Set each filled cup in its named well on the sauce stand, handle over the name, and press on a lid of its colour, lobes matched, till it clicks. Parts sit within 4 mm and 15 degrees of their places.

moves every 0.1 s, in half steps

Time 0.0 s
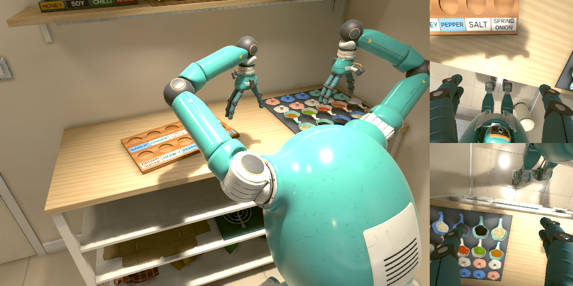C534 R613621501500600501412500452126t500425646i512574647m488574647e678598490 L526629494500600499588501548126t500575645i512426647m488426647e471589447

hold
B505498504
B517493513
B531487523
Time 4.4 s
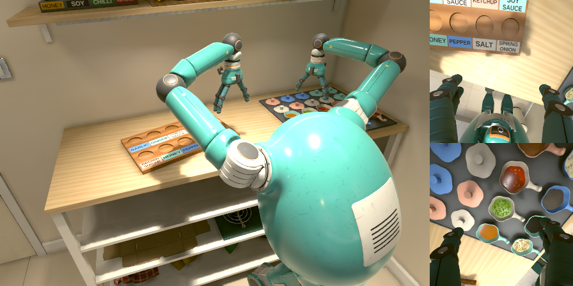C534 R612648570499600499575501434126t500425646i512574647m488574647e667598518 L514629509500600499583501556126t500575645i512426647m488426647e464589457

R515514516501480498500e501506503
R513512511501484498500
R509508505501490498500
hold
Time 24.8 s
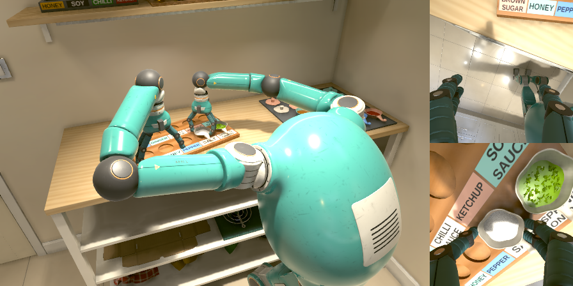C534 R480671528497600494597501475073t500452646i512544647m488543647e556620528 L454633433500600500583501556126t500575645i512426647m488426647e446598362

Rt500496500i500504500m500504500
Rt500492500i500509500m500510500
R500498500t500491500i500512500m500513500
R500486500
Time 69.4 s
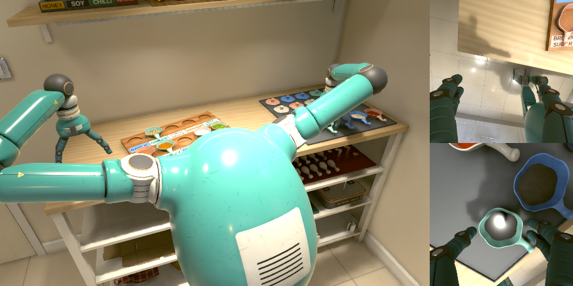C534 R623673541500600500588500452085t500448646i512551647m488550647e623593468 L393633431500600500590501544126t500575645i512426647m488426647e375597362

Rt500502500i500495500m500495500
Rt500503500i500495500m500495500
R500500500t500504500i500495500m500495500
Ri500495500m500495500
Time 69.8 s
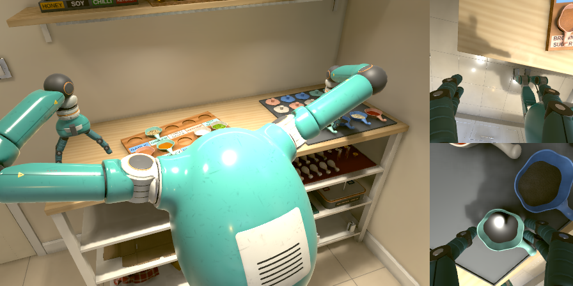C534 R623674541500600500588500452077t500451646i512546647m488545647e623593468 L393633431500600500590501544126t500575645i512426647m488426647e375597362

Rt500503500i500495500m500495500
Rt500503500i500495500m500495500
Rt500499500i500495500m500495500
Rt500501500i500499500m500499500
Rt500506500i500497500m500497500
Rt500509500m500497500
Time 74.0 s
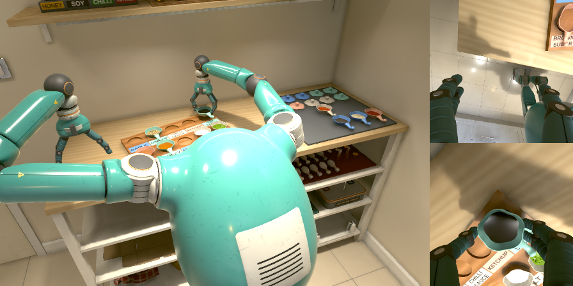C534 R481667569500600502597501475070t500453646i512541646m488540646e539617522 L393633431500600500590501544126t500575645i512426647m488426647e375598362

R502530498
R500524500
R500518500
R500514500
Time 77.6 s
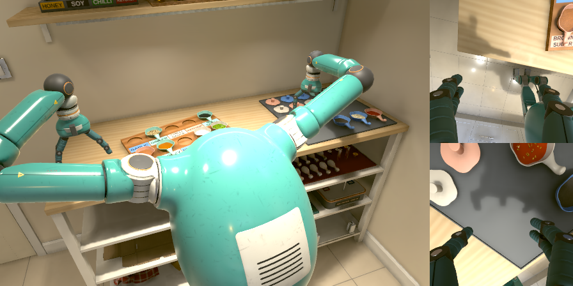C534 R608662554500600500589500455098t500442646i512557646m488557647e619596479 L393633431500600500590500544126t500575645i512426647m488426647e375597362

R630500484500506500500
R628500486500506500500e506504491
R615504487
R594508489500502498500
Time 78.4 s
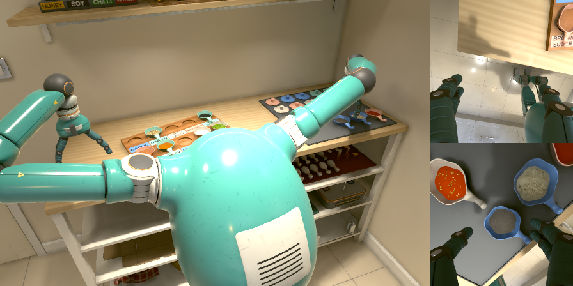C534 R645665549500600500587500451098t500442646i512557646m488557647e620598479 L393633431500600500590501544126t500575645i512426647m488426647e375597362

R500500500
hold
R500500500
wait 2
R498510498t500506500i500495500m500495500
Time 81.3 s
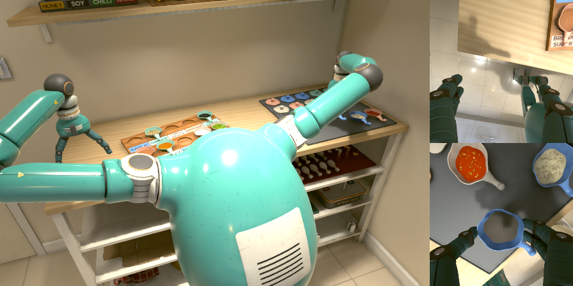C534 R629661545501600500589500454071t500453646i512541646m488540646e621592470 L393633431500600500590501544126t500575645i512426647m488426647e375597362

R370500477498496502500
R372502477498496502500
R370502477498494502500
R368502476e499510516
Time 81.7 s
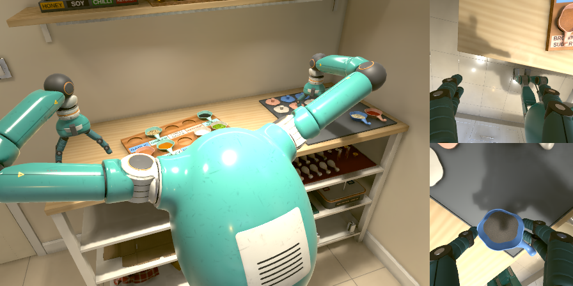C534 R600660540501600500590500457071t500453646i512541646m488540646e621590468 L393633431500600500590501544126t500575645i512426647m488426647e375597362

R370502477500496500500
R370500479500494500500
R372500477498494502500
R372502477498494502500
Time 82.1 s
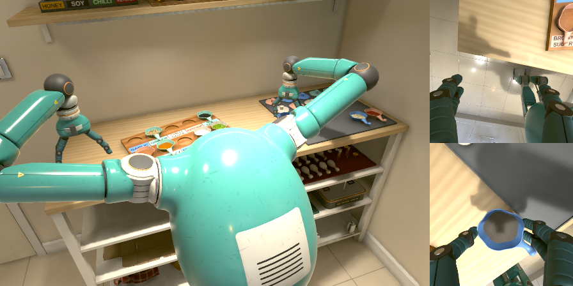C534 R572660535501600501592499460071t500453646i512541646m488540646e619594477 L393633431500600500590501544126t500575645i512426647m488426647e375597362

R372502477498494500500
R372500479500494500500
R372500479500496500500e444552592
R372500479500496500500e427548593
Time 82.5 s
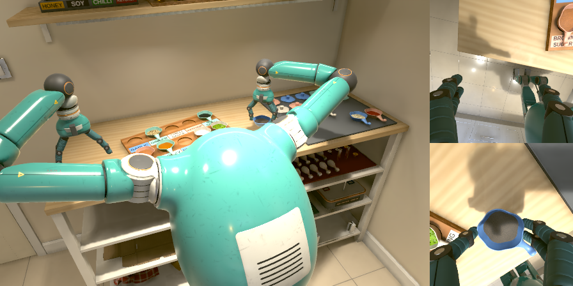C534 R544661531501600501593499464071t500453646i512541646m488540646e610605496 L393633431499600500590501544126t500575645i512426647m488426647e375597362

R372500477498494500500e412544590
R370502477498494500500
R372502479500494500500
R372500479
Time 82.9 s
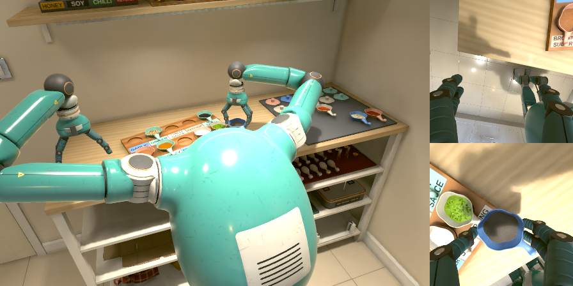C534 R519660526502600501595499468071t500453646i512541646m488540646e588614514 L393633431499600499590501544126t500575645i512426647m488426647e375598362

R370500479500496502500
R370500479500494500500
R370500477500494500500e373492522
R374500478e384474508
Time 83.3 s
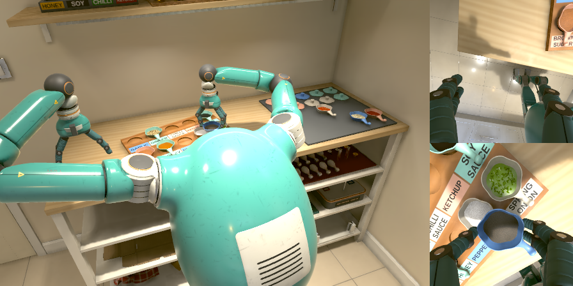C534 R487661521502600500596498471071t500453646i512541646m488540646e560617523 L393633431499600499590501544126t500575645i512426647m488426647e375598362

R380500479502496502500
R395504482
R417508487
R446512493500498500500
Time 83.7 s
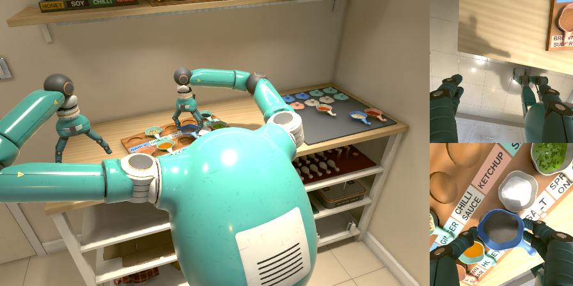C534 R464661517502600501596499473071t500453646i512541646m488540646e538615522 L393633431500600499590501544126t500575645i512426647m488426647e375597362

R470516496
R488514498
hold
R502500500500500502500
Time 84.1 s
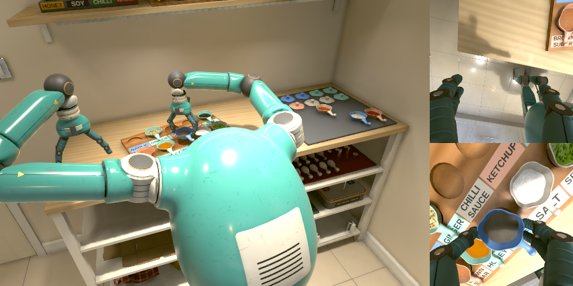C534 R460664516502600501597498474071t500453646i512541646m488540646e534616521 L393633431500600500590501544126t500575645i512426647m488426647e375597362

hold
hold
hold
R498508500
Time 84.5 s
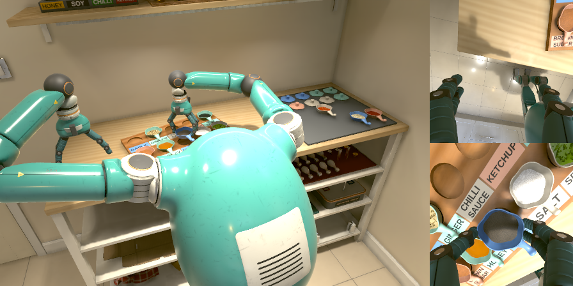C534 R460664516501600501597499474071t500453646i512541646m488540646e534616521 L393633431500600500590501544126t500575645i512426647m488426647e375597362

R498516500500498502500
R500520500498498502500
R500522502498498502500
R500522502
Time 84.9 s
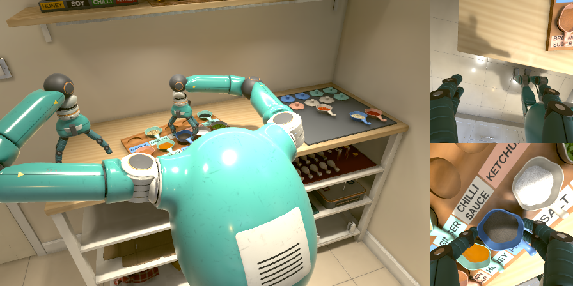C534 R460669516500600499597500476071t500453646i512541646m488540646e535619521 L393633431500600500590501544126t500575645i512426647m488426647e375597362

R500518500
R500514500
R500510500
hold
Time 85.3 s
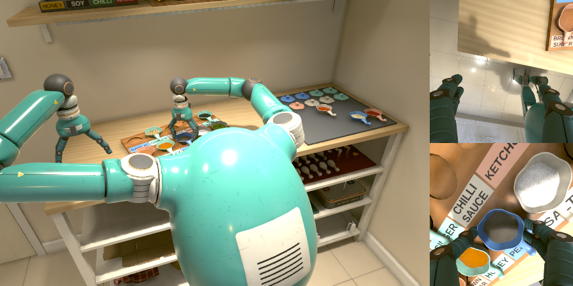C534 R460671516500600500597500476071t500453646i512541646m488540646e535621521 L393633431500600500590501544126t500575645i512426647m488426647e375597362

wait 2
Rt500504500i500497500m500497500
Rt500499500i500499500m500499500
Rt500498500i500502500m500502500
Rt500497500i500503500m500503500
Rt500497500i500505500m500505500
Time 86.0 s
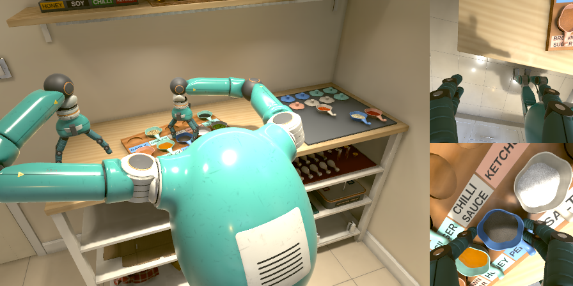C534 R460671516500600500597500476075t500450646i512543646m488542646e535621521 L393633431500600500590501544126t500575645i512426647m488426647e375597362

Rt500493500i500510500m500511500
Rt500490500i500513500m500514500
R500494500t500494500
R500476500
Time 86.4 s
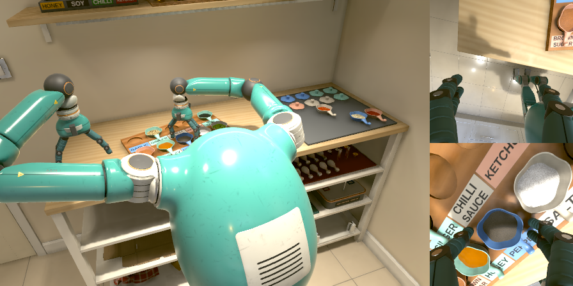C534 R460671516500600500597500476095t500442646i512555647m488555647e535620521 L393633431500600500590501544126t500575645i512426647m488426647e375597362

R508460500
R535456501500502500500
R565462503
R599480506500504500500
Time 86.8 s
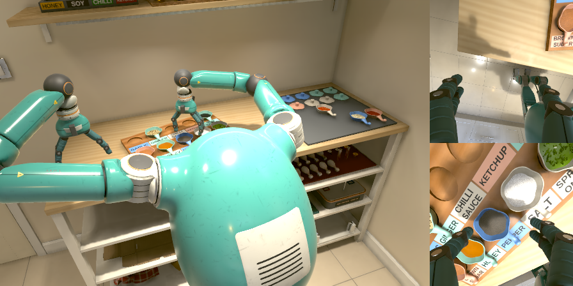C534 R467662517500600500597500475097t500442646i512557646m488557646e542616522 L393633431500600500590500544126t500575645i512426647m488426647e375597362

R620496505498506500500
R627500506
R629500507500504498500
R629500507500506498500e631480468
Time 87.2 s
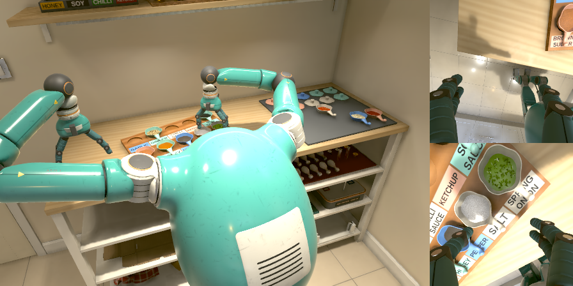C534 R494662518499600500596501471097t500442646i512557646m488557646e569615521 L393633431500600500590500544126t500575645i512426647m488426647e375597362

R627500506498508498500
R627500506498506500500
R629500507500506500500
R629500507500508500500
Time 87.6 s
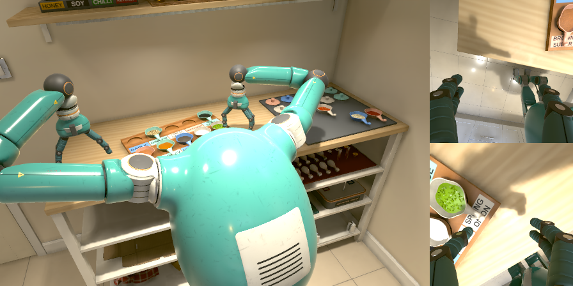C534 R523662520499600500594500466097t500442646i512557646m488557646e597610508 L393633431500600500590500544126t500575645i512426647m488426647e375598362

R625500506500508500500
R627500508500508500500
R627498508500508498500
R629498509500508498500
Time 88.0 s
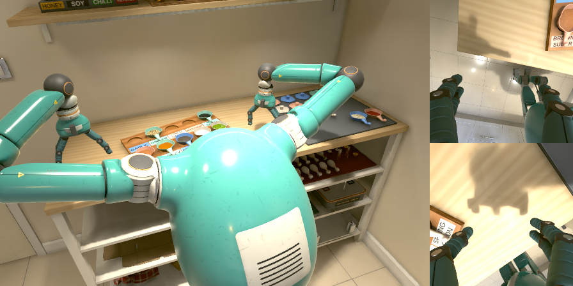C534 R551662521500600500592500461097t500442646i512557646m488557646e616599485 L393633431500600500590500544126t500575645i512426647m488426647e375597362

R627498508500508500500e539454394
R627500508502506500500
R629500509502506500500
R629500509500508498500
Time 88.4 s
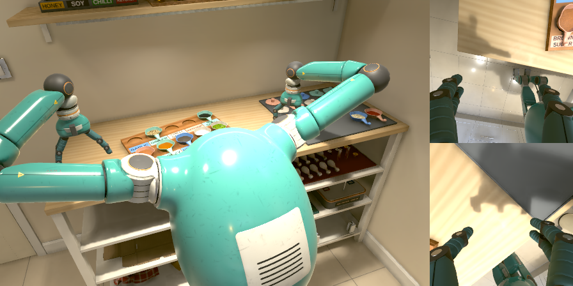C534 R579662523499600500590501456097t500442646i512557646m488557646e623590463 L393633431500600500590500544126t500575645i512426647m488426647e375597362

R629498509500508498500
R627500508500506500500e505494456
R629500509502506500500e507500467
R629500509502506498500e505502478
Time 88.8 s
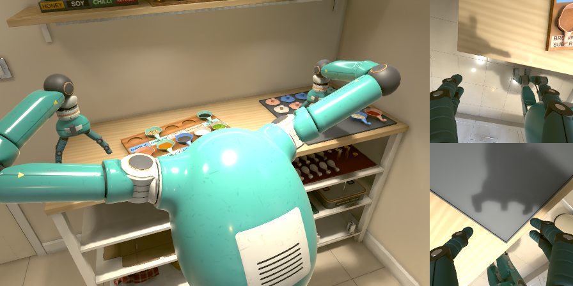C534 R607662525499600500587501452097t500442646i512557646m488557646e624587453 L393633431500600500590500544126t500575645i512426647m488426647e375597362

R629500507500506498500e504504491
R627500506500506498500e504508503
R625500508502506498500e503510513
R623500509e503516523
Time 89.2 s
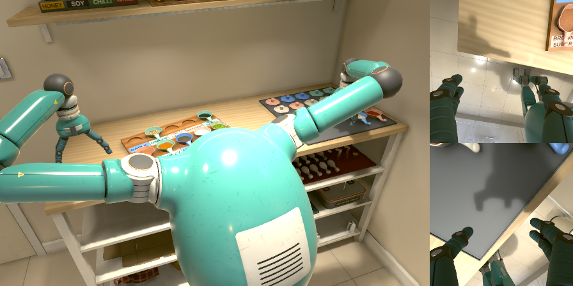C534 R635662526499600500585501447097t500442646i512557646m488557646e625589453 L393633431500600500590500544126t500575645i512426647m488426647e375597362

R617500508500504498500e504520531
R599500506
R578500506500502498500
R554500503500502498500
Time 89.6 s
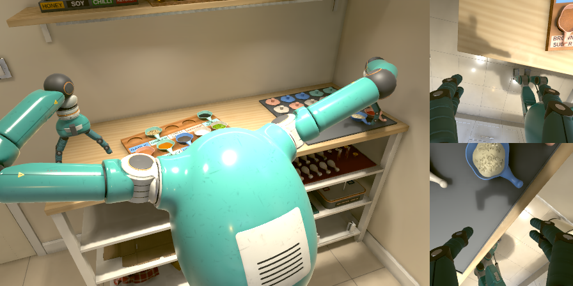C534 R657662528499600500584501446097t500442646i512557646m488557646e625593460 L393633431500600500590501544126t500575645i512426647m488426647e375597362

R535500501
hold
R504500501
hold
hold
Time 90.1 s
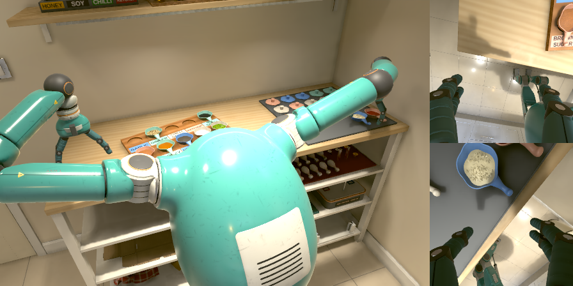C534 R661662528500600500584500445097t500442646i512557646m488557646e625594463 L393633431500600500590501544126t500575645i512426647m488426647e375597362

hold
B499496502
B498490505
B496484508
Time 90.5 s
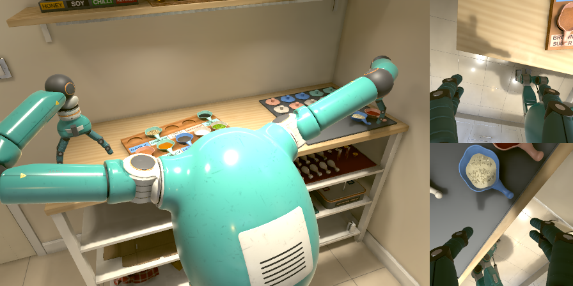C534 R662662530500600500584500446097t500442646i512557646m488557646e626594464 L395633430500600500590500544126t500575645i512426647m488426647e377598362

B495478511
B494474513
B493470515
B492467517
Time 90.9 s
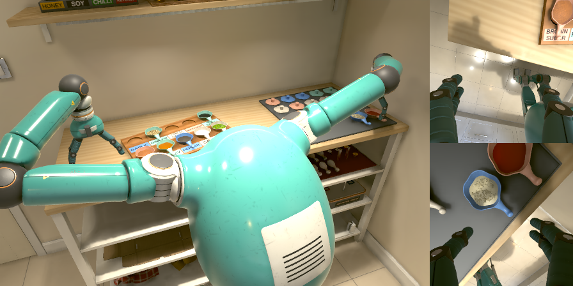C534 R668662539500600500586500449097t500442646i512557646m488557646e635594471 L405633429500600500588500548126t500575645i512426647m488426647e390598359

B492465518
B492464518
B492465518
B493467517
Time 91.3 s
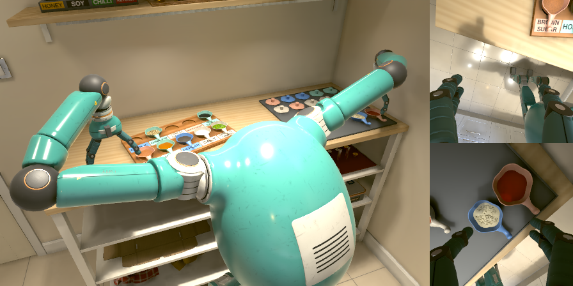C534 R676662552500600500589500454097t500442646i512557646m488557646e646594481 L420633427500600500585501553126t500575645i512426647m488426647e407598357

B494470515
B494473513
B495478511
B496483509
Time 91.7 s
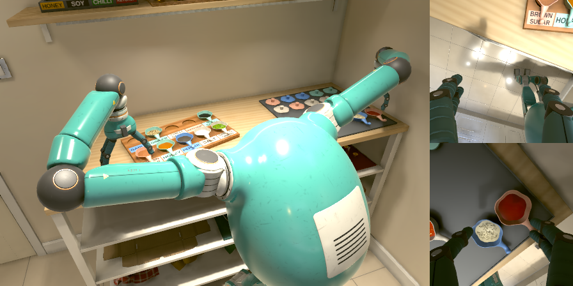C534 R681662561500600500591500458097t500442646i512557646m488557646e654594490 L430632426499600500583501556126t500575645i512426647m488426647e421598356

B497489506
hold
hold
hold
